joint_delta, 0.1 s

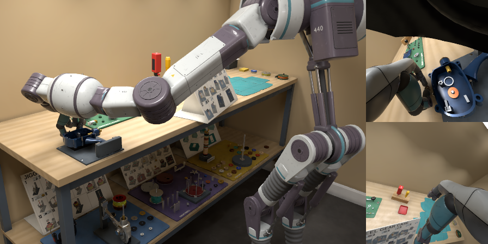R joints 119 21 -63 112 70 -114 81, 597 68 567, 0 0 -100, 100 0 0, 119, tips 21 -14 152, 30 130 154, 6 130 155. L joints 6 55 37 65 90 -94 -95, 382 821 19, 2 -1 -100, -58 82 -2, 2, tips 24 -41 133, 27 -73 136, 9 -54 84. Torso joints 500. Base. Camera -923 989 584, 83 -42 -37, -44 -90 3

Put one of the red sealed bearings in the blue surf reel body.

R501500500500500500500500t500500500 L490508511513509493514498t500498499i500503499m500499498 B500500500
